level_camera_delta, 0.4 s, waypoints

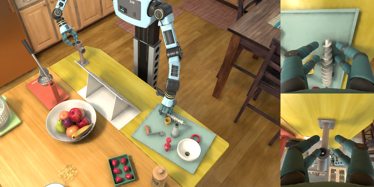R -475 1232 1483, 47 70 -54, 69 9 72, 31, tips 19 -24 131, 19 24 131, -19 24 131, -19 -23 131. L 170 1330 937, -12 98 -18, 56 21 80, 36, tips 19 26 131, 19 -26 131, -19 -26 131, -19 27 131. Base. Camera 1360, 1 77 63, 100 -1 0

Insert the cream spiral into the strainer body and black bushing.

R500500500500500500501t500500500i500500500m500500500r500500500 L501500499500500500489t500494500i500505500m500505500r500495500 B500500500
